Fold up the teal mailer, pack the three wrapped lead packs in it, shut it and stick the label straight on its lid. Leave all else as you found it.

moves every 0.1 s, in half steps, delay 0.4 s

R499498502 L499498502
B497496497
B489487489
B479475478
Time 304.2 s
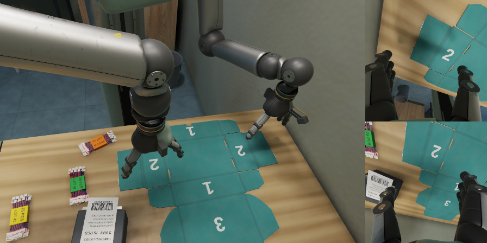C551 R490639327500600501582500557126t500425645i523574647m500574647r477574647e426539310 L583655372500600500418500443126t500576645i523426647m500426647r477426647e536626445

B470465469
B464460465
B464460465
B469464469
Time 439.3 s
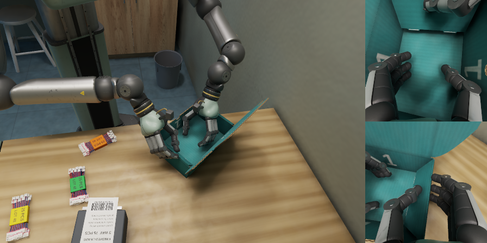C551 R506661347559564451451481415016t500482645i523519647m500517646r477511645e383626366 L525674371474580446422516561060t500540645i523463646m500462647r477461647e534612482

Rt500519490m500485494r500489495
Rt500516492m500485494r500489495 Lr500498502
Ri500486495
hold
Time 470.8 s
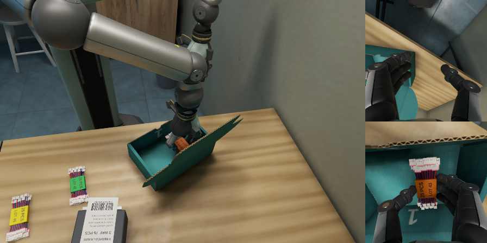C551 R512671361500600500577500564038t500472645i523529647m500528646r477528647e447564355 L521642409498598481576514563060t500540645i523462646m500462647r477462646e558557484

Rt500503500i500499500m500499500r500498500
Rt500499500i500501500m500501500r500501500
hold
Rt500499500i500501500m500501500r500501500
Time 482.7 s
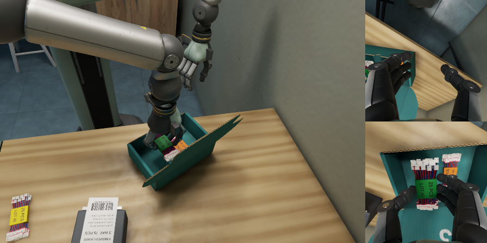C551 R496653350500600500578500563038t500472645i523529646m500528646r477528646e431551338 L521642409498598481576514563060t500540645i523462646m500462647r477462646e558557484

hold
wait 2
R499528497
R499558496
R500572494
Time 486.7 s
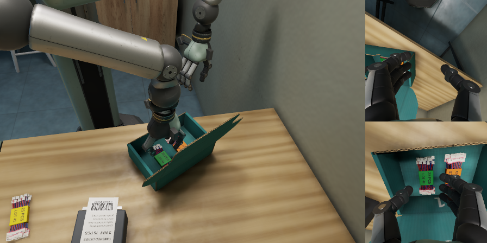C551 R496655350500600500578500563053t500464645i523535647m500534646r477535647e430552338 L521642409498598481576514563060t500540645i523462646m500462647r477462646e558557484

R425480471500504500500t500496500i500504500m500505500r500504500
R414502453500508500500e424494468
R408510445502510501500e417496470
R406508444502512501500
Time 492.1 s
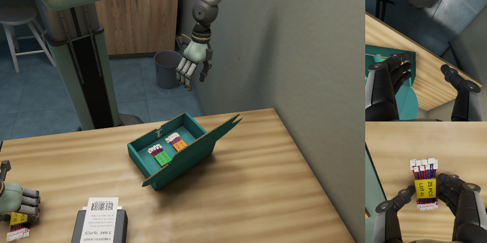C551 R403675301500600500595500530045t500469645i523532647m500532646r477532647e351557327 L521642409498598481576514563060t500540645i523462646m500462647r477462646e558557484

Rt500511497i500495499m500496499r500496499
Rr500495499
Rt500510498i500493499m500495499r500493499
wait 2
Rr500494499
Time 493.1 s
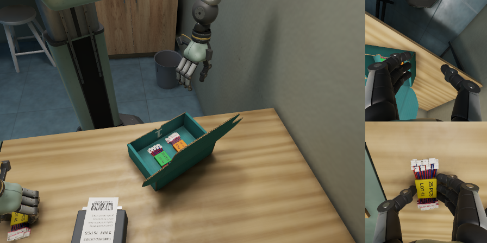C551 R403675301500600500595500530038t500472645i523529647m500528646r477529646e351557327 L521642409498598481576514563060t500540645i523462646m500462647r477462646e558557484

R499462502
R499458502
R502432501
R510408503500496500500
R533412514500478500500
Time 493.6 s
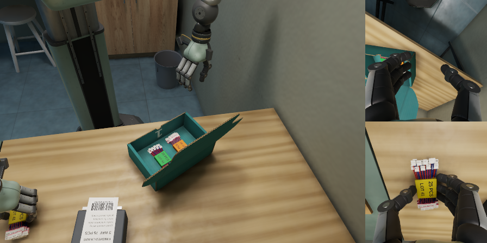C551 R403670301500600500595500530038t500472645i523529647m500528646r477529646e349555328 L521642409498598481576514563060t500540645i523462646m500462647r477462646e558557484

R561432527500458500500
R585458537499448502500e563476478
R596480542501444503500e584476473
R600490543502442501500
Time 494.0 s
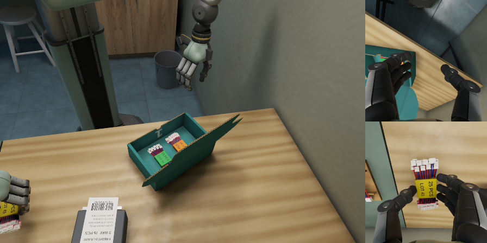C551 R406653302500600500593500537038t500472645i523529647m500528646r477529646e346550329 L521642409498598481576514563060t500540645i523462646m500462647r477462646e558557484

R602490544501442498500
R597492545500444500500
R597490545500442500500
R597490545500442500500e597486498
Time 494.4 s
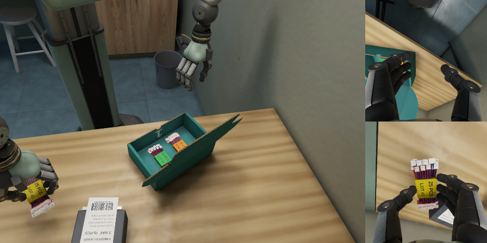C551 R426647310500600500570500572038t500472645i523529647m500528646r477529646e362545324 L521642409498598481576514563060t500540645i523462646m500462647r477462646e558556484

R597492546501444498500e601486506
R594494550501444498500
R590498555500444500500
R586502560500442500500
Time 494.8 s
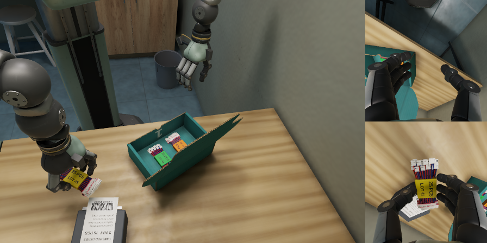C551 R448646319499600500533500594038t500472645i523529647m500528646r477529646e382543322 L521642409498598481576514563060t500540645i523462646m500462647r477462646e558557484

R585504564501442498500
R582504567501444498500
R581504569500442500500e598494543
R581506569500444500500
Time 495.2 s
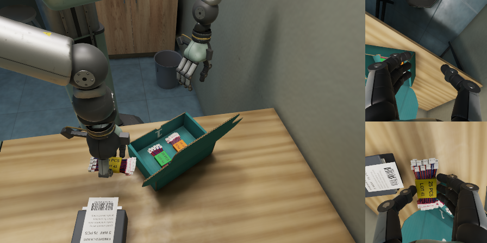C551 R468646330499600500490500599038t500472645i523529647m500528646r477529646e403542325 L521642409498598481576514563060t500540645i523462646m500462647r477462646e558557484

R579506568501448498500
R571506562501466498500
R561504552
R545502539
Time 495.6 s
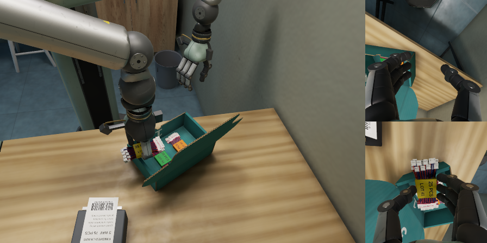C551 R487647344499600500449499586038t500472645i523529647m500528646r477529646e423541333 L521642409498598481576514563060t500540645i523462646m500462647r477462646e558557484

R528502525
R513500512
hold
hold
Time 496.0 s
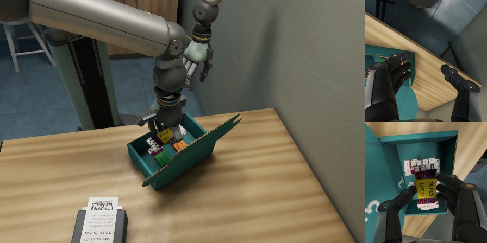C551 R501649356499600500437499577038t500472645i523529647m500528646r477529646e436544342 L521642409498598481576514563060t500540645i523462646m500462647r477462646e558557484

hold
hold
hold
R494498498
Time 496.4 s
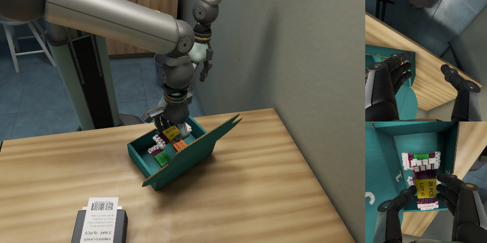C551 R503649357500600500437500578038t500472645i523529647m500528646r477529646e438544344 L521642409498598481576514563060t500540645i523462646m500462647r477462646e558557484

hold
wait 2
R499528497
R501560496
R499574496
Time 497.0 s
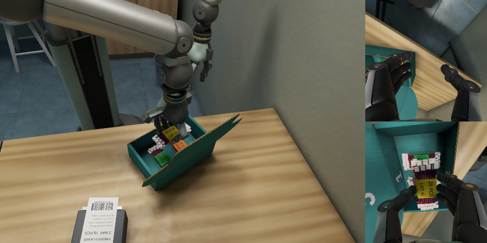C551 R503649357500600500437500578038t500472645i523529647m500528646r477529646e438544344 L521642409498598481576514563060t500540645i523462646m500462647r477462646e558557484

R501568496
R498550499
R497532501
R496522501
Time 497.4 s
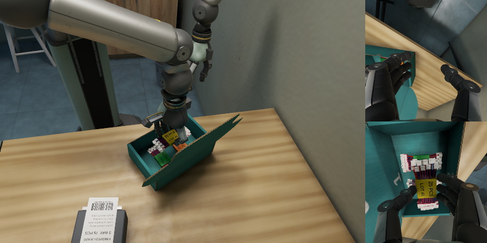C551 R503658356500600500437499578038t500472645i523529647m500528646r477529646e440552345 L521642409498598481576514563060t500540645i523462646m500462647r477462646e558557484

R496520501
R497512501
R498502499t500508498i500495499m500497500r500496499
Rt500503500i500498500m500499500r500499500
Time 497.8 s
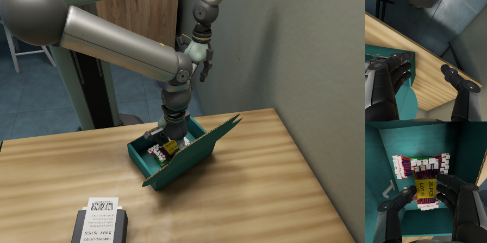C551 R504667356500600500437499577038t500472645i523529647m500528646r477529646e441557347 L521642409498598481576514563060t500540645i523462646m500462647r477462646e558557484

Rt500499500i500501500m500501500r500501500
hold
Rr500499500
Rr500499500
Rt500498500i500502500m500502500r500502500
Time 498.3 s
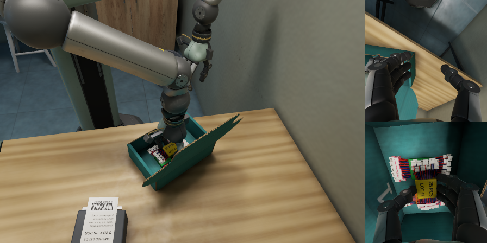C551 R503670356500600500437500578040t500471645i523531647m500530646r477530647e441559347 L521642409498598481576514563060t500540645i523462646m500462647r477462646e558557484

Rt500496500i500503500m500503500r500504500
Rt500496500
Rt500496500i500501500m500501500r500501500
Rm500501500
Rt500496500i500502500m500503500r500502500
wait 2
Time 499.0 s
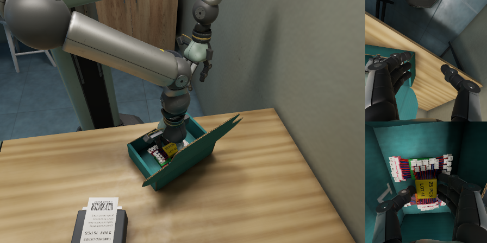C551 R503671356500600500437500578046t500468645i523533647m500532646r477533647e441559347 L521642409498598481576514563060t500540645i523462646m500462647r477462646e558557484

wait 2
R497472503 L500502492499500504500t500498500i500502500m500502500r500502500
R495446503e498460493 L505506483497500510500t500495500i500505500m500505500r500505500
R496436501 L510508476494502513500t500491500i500508500m500509500r500508500
R495440503 L511510470491502514500t500489500i500511500m500511500r500510500
R494438505 L513512466491502516500t500488500i500512500m500511500r500512500
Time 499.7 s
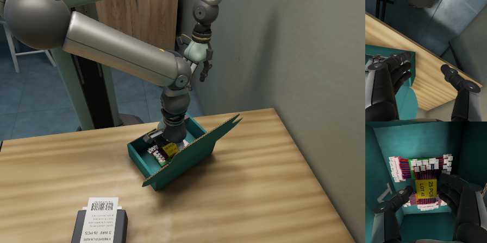C551 R503670356500600500437500578053t500464645i523535647m500534646r477535647e441559347 L521642409498598481576514563060t500540645i523462646m500462647r477462646e558557484

R491438501 L513512464493502517500t500488500i500512500m500512500r500512500
R472446496 L513512466493502517500t500488500i500511500m500512500r500512500
R452454492 L513512466491502516500t500488500i500511500m500512500r500511500
R438458489 L513512466491502516500t500498500i500501500m500501500r500501500
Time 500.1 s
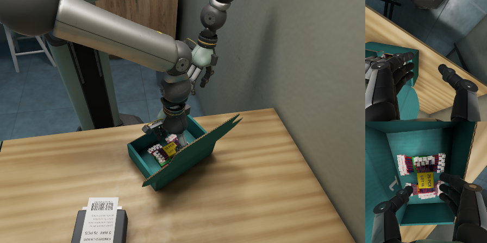C551 R503657356500600500437500578053t500464645i523535647m500535646r477535647e439548344 L524645403487596476575525561042t500531645i523471646m500472647r477470647e558559487

R440456486503500499500t500502500i500498500m500499500r500498500 L511512466493502517500t500494498i500503499m500503499r500503499
R445446460514502490500t500505500i500495500m500495500r500495500 L513512466493502517500t500497500i500502500m500503500r500503500
R449436434527506479500 L513512466493502517500t500495500i500504500m500505500r500505500
R451430422535506473500t500505500i500495500m500495500r500495500 L510510468493502515500i500504500m500503500
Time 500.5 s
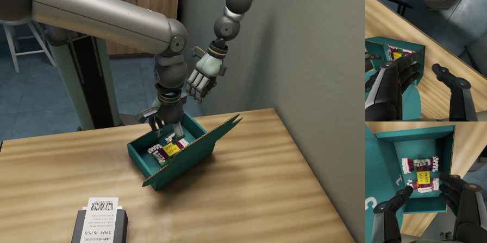C551 R496646355500600500437500578053t500464645i523535647m500535646r477535647e430540338 L527648395474592471572538558015t500518645i523484647m500485647r477484647e558562486

R449432421536506471500t500502500i500499500m500499500r500499500e357496460 L506508473494502513500t500497499i500502499m500502499r500501499
R453428421536506471500t500504499i500498500m500499500r500498500 L506506481495500509500t500499500i500501500m500501500r500501500
R462432426535506473500t500501500m500499500 L505504489496500505500t500499500m500501500
R489436421535506473500t500502500r500499500 L504502495497500503500t500495498i500502499m500503499r500502499
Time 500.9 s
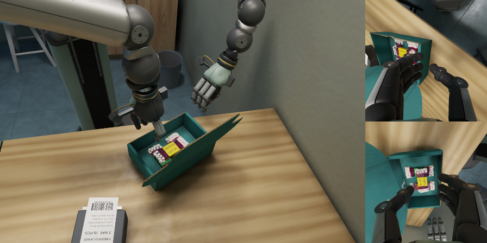C551 R485634346511599513439496579045t500467645i523531647m500531646r477531647e404536326 L530651388462587467567550555009t500514645i523487646m500488647r477487646e557565482

R518444420535506473500t500505499i500497499m500497500r500497499 Lt500500501i500500501m500499500r500501500
R551462430535504475500t500501500i500498500m500498500r500498500 Lt500499500i500501500m500501500
R573476439535504475500t500503500i500498500r500498500 Lt500496499i500502500m500502500r500502500
R580484451532504476500t500499500i500500501 Lt500501500i500501500m500499500r500500501
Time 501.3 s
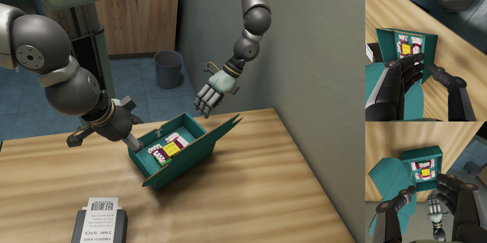C551 R477618330533587537441488580041t500470645i523529647m500529646r477529647e381538323 L531652383457583465564556553005t500513644i523488646m500489646r477488646e557567480

R571488461529504480500
R552492474522504484500 Lt500503501
R535494481514504488500
R513494491r500501500
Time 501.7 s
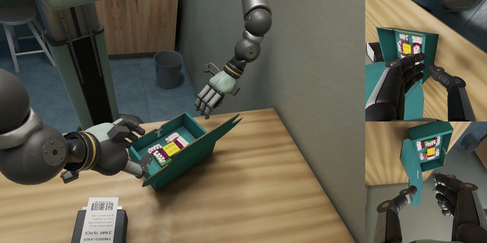C551 R489610314549566557440479577037t500473645i523527646m500527646r477527646e395544323 L531652383457583465564556552001t500510644i523489646m500491646r477490646e557567480

R501496498
R497498501
L497498501
hold
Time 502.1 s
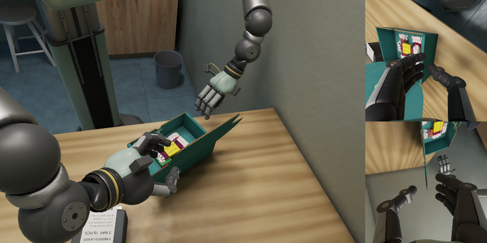C551 R500608308557552564439474575038t500471644i523527647m500527646r477526646e407550326 L532652383457583465564556552005t500512645i523489646m500489646r477489647e557567480

hold
R496498505
R496498505
hold
hold
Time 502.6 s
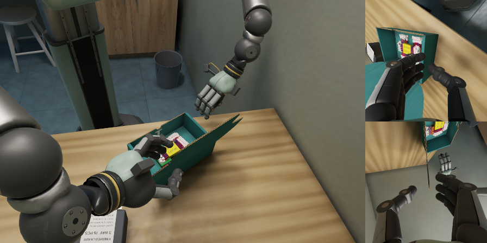C551 R500608308557552564439475575038t500471644i523527647m500527646r477527646e407550326 L531652383457583465564556552006t500512645i523489646m500489646r477489647e557567480

R507506517502500501500 L485520489
R518516531t500501500i500497499m500499500r500499500 L472540477
R522520536t500504500i500494499m500496500r500496500 L478538483
R520518536 L492522493
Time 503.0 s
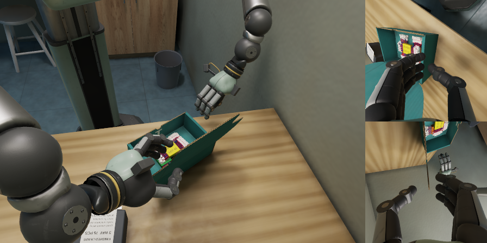C551 R500608308557552564439475575038t500471644i523527647m500527646r477527646e406550326 L531652383457583465564556552006t500512645i523489646m500489646r477489647e557567480

R519518535t500504500i500495500m500496500r500496500 L497516501
R519518535t500504500i500496500m500496500r500496500 L497518503
R512510521502500501500t500504500i500496500m500496500r500496500
Ri500496500m500496500r500496500 L497518501r500502499
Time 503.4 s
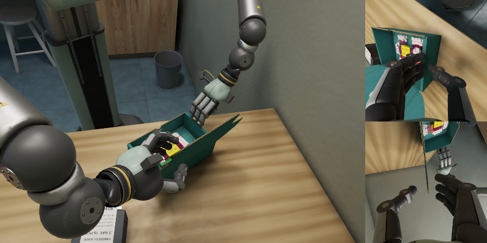C551 R504611314557551564439474575034t500473644i523524646m500525646r477525646e407553326 L528659380456583465564556552006t500512645i523489646m500489646r477488647e556571475

Rt500504500i500496500m500496500r500496500
Ri500496500m500496500r500496500
Rt500504500i500496500m500496500r500496500 Li500502501m500502501r500503499
Ri500496500m500496500r500496500 Lr500504499
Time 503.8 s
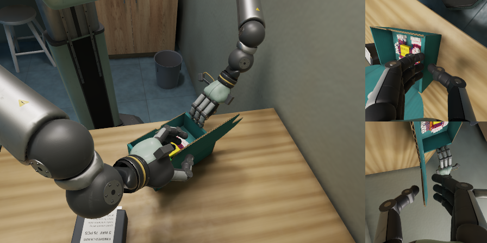C551 R508614320557551565439473575025t500478644i523519646m500521646r477521646e408555326 L528659380456582464564557552007t500512645i523488646m500488646r477487647e556572475

Rt500504500i500496500m500496500r500496500
R497500503498500499500i500495500m500496500r500496500 Li500502501m500503501
R487498515490500493500t500504500i500495500m500496500r500496500
R475496526484500485500i500495500m500496500r500496500 Lr500504499
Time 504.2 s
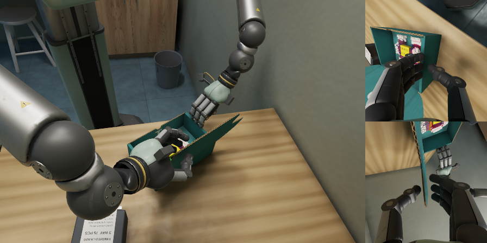C551 R508614319557551565439473575017t500481644i523514646m500516646r477516646e408555327 L528659380456582464564557552007t500512645i523488646m500488646r477487647e556572475

R470492529481500481500t500504500i500495500m500496500r500495500 Li500503500m500503500
R470494530479500481500i500496500m500496500r500495500
R472494531479500481500t500499500m500496500r500495500 Lm500503500
R474494530479500481500m500496500r500496500 Lr500503500
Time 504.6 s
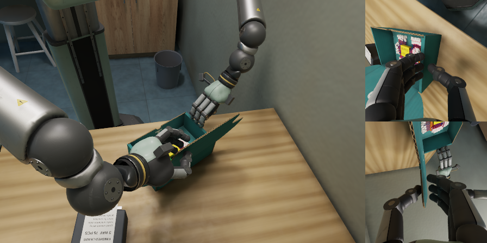C551 R506614322558552562438479576009t500485644i523509647m500512646r477512646e399557324 L528659380455582464564558551007t500512645i523488647m500488647r477488647e556572475

R484496518475500480500t500510496i500495498m500496498r500496498
R493500508472500477500t500522490i500490495m500492495r500491495
R497500501472500477500t500529484i500485492m500488493r500488493
R498502499472500477500i500483491
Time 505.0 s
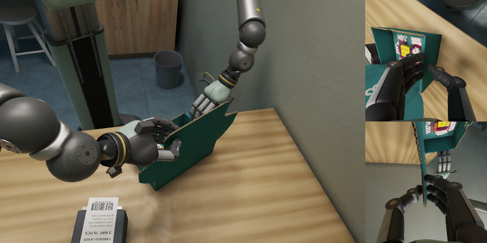C551 R500613328566553553437501577003t500485645i523505647m500507646r477506647e381559322 L528659380455582464564557551006t500512645i523489647m500489647r477489646e556572475

R498502499470500474500i500481490m500488494
R498504499470500474500i500480490 Lm500502499
R498506499470500474500i500479489
R498508499470500474500e475512505
